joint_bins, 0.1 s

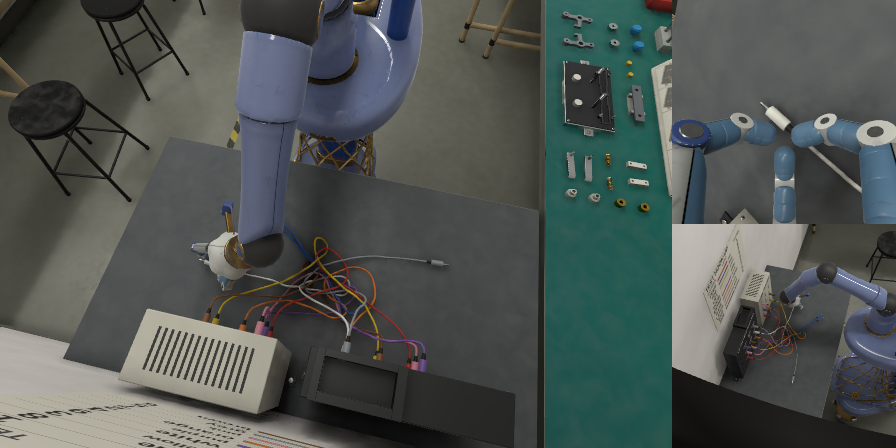R joints -5 54 -5 96 137 -44 130, 537 -119 32, -5 -53 -85, 3 84 -53, 15, tips 0 -16 133, 13 8 132, -12 8 133. Torso joints 574. Base. Camera 727 165 809, -39 -7 -92, -22 98 2

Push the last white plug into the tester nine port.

128 128 128 128 128 128 128 26 128 129 128 128 127 128 128 128 128 128 128 128 128
